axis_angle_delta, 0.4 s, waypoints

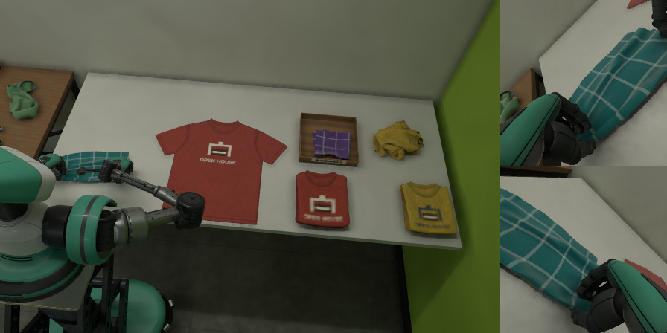R 437 -100 818, 0 0 -100, 99 13 0, 22, tips 15 27 124, 21 63 125, 4 65 125, -12 63 122, -28 69 110. L 421 133 819, 1 0 -100, -99 14 -1, 15, tips 16 -31 125, 21 -60 126, 4 -61 125, -13 -63 121, -27 -64 109. Base. Camera -460 -661 2262, 57 3 -82, 9 -100 2

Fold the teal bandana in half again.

right position: 0.0 0.0 0.0; rotation: 0.28 -0.04 0.96 0.7; gripper: 0.8; thumb: 0.0 0.8 0.0; index: 0.0 -0.8 0.0; middle: 0.0 -0.7 0.0; ring: 0.0 -0.8 0.0; little: 0.1 -1.0 0.0
left position: -0.1 0.0 0.0; rotation: -0.03 -0.15 -0.99 0.6; gripper: 0.0; thumb: -0.1 -1.0 0.0; index: 0.0 1.0 0.0; middle: 0.0 0.8 0.0; ring: 0.0 0.8 0.0; little: 0.0 0.8 0.0
base: 0.0 0.0 0.0
